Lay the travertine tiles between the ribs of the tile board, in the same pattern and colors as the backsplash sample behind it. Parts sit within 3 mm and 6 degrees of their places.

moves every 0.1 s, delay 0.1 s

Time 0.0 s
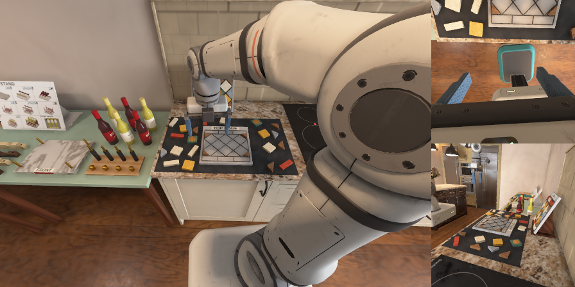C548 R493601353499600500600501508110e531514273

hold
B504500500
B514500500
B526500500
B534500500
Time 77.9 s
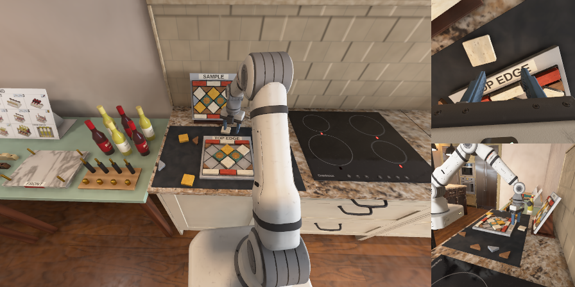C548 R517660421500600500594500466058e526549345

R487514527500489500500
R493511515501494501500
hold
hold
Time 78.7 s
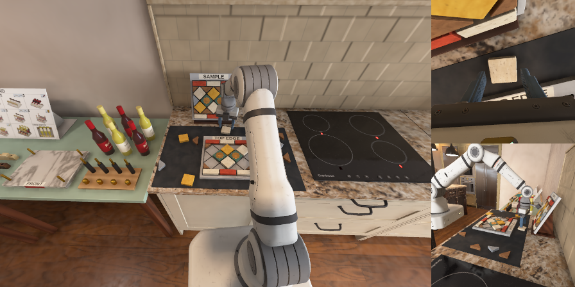C548 R514666428499600500597501476058e524557351

R500511500
R500507500
R500504499
hold
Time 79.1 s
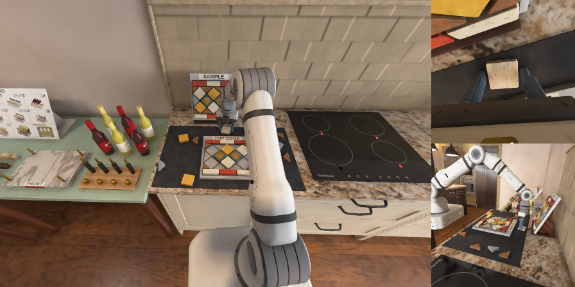C548 R514670428499600501597501476058e523558352

hold
R500499500500499500460
R500500500500499500460
R500500500500500500460
R500500500500501500460
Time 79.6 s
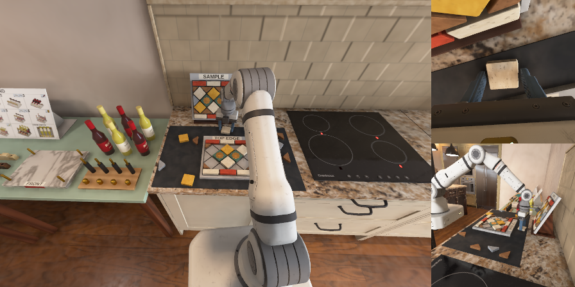C548 R514670428499600501597501477052e523559352

R500499500500500500460
R500499500500500500490
R500499500500500500490
R500500500500500500490
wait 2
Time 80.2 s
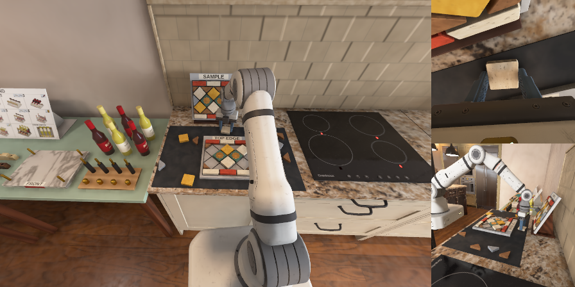C548 R514670429499600500597501477049e523559352

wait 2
R500488499
R499476498500499500500
R495471488500492500500
R489475477500484500500
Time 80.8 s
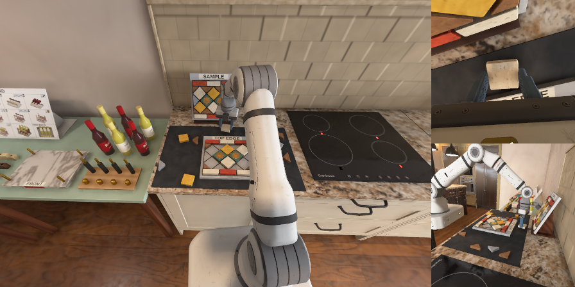C548 R513663427499600501598501481049e523554349

R483485466500475500500
R479494459500470500500
R477499455499468500500
R477499454499467500500
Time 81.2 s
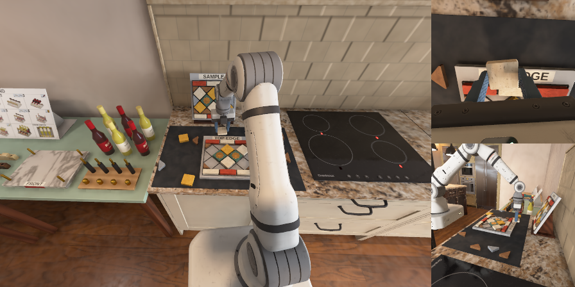C548 R505659411499600501598501521049e520543339

R477500454500467500500
R478500455500468500500
R482502463499474500500
R487504474499481500500
